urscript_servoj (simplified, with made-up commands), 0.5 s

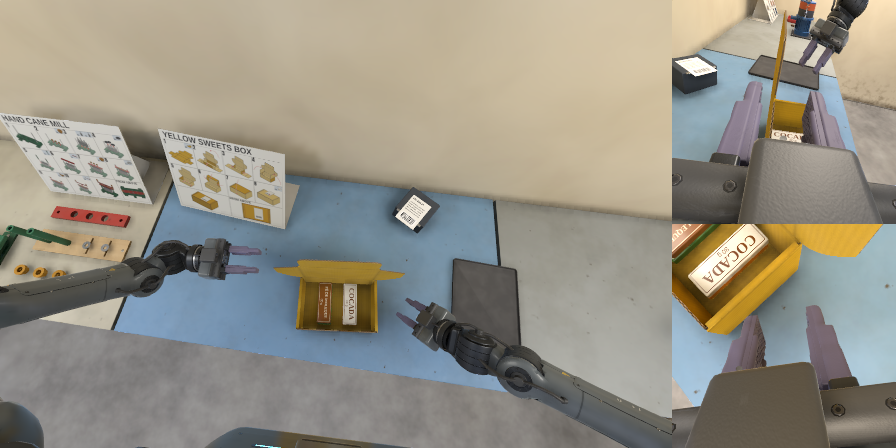R joints 9 70 -72 124 -3 -24 32, 281 -184 171, 39 49 -78, 85 -51 10, 36. L joints 54 67 -118 92 30 62 56, 349 225 289, 6 -100 0, -100 -6 0, 36. Torso joints 717. Base. Camera 215 6 944, 36 4 -93, 10 -99 0
right: servoj([0.1649, 1.2238, -1.2632, 2.1671, -0.0469, -0.4184, 0.5531])
right: rq_move(157)
left: servoj([0.9506, 1.1629, -2.0581, 1.6086, 0.5287, 1.0809, 0.9790])
left: rq_move(158)
set_torso([0.717])
set_base([0.000, 0.000, 0.0000])

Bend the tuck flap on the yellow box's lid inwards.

right: servoj([0.6416, 1.0544, -1.1501, 1.8325, -0.8895, 0.1521, 0.5195])
left: servoj([0.9641, 1.0644, -2.0463, 1.6834, 0.4618, 0.9156, 0.9241])
set_base([0.000, 0.000, -0.0001])
